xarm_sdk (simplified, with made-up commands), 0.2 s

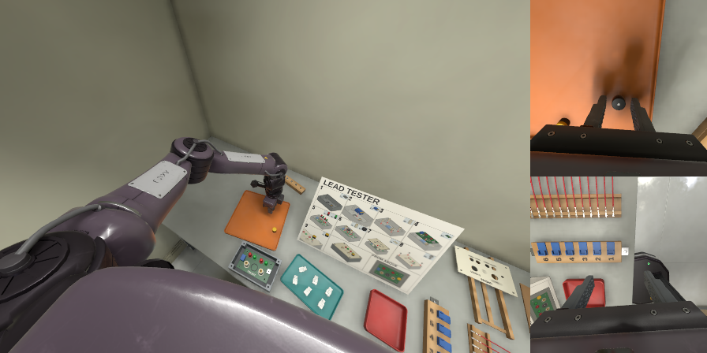R 134 -447 162, 0 0 -100, -99 12 0, 80. L 531 137 20, 0 0 -100, 99 -10 0, 39. Base. Head 20 50. Camera 126 24 756, 60 22 -77, 34 -94 0
right.set_servo_cartesian([134.0, -447.3, 161.9, -179.9, 0.0, -96.8])
right.set_gripper_position(619)
left.set_servo_cartesian([530.5, 137.3, 20.3, -179.9, -0.1, 84.1])
left.set_gripper_position(300)
base.move(0.0, 0.0, 0.0)
head.move(20.1, 50.3)

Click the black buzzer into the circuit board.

right.set_servo_cartesian([134.0, -447.3, 161.8, -179.9, 0.0, -96.8])
left.set_servo_cartesian([530.6, 137.2, 20.5, -179.9, -0.1, 84.1])
left.set_gripper_position(107)
base.move(0.1, 0.0, 0.0)
